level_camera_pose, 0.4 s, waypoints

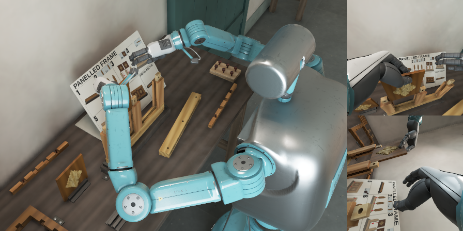R -115 917 1051, -66 73 20, -68 -46 -57, 60, tips 15 9 124, 21 84 125, 4 85 125. L -183 884 879, 31 76 57, 88 -1 -47, 3, tips 15 -36 124, 21 -52 126, 4 -54 125. Base. Camera 1239, 0 76 65, 100 0 0
R471729513434573520432454443060t500500500i500500500m500500500 L454721470531576557588499453003t500500500i500500500m500500500 B500500500

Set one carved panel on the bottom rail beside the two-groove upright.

Rm501500500 L455740470530577557589500454000t503480493i499515494m500505497
